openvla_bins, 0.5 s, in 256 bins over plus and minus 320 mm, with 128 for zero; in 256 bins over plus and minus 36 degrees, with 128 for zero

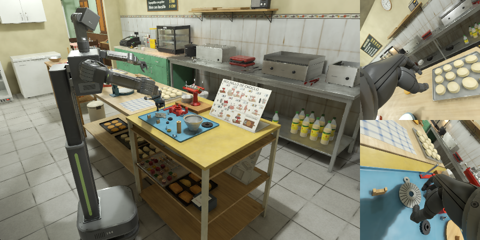R -161 -76 1834, 5 90 43, 18 -43 88, 26, tips 13 13 90, 13 66 91, 6 36 63, -8 34 56, -18 33 51. L -319 -458 2186, 28 75 61, -47 65 -59, 16, tips 13 -20 105, 12 -59 105, 5 -37 62, -9 -34 55, -18 -33 50. Base. Camera 765, -3 -91 -42

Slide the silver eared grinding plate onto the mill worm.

129 128 129 127 126 129 82 128 128 128 128 128 128 128 128 128 128 128 128 128 128 128 128 128 128 128 128 128 49 128 128 128 128 128 128 128 128 128 128 128 128 128 128 128 128 128 128
